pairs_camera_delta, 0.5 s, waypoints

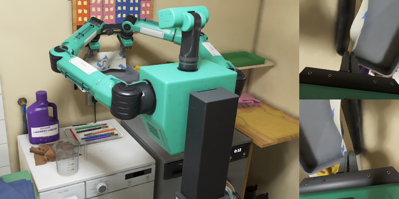R -164 -270 2053, -28 65 70, -40 -74 53, 3. L -331 -244 1966, -28 64 72, 39 76 -53, 3. Base. Camera 991, 5 -93 -38

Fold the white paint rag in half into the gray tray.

R: position x=+0 y=+0 z=+0 grip=-3 | L: position x=-2 y=+1 z=-1 rotation rx=+0.0 ry=-0.1 rz=-0.1 grip=+3
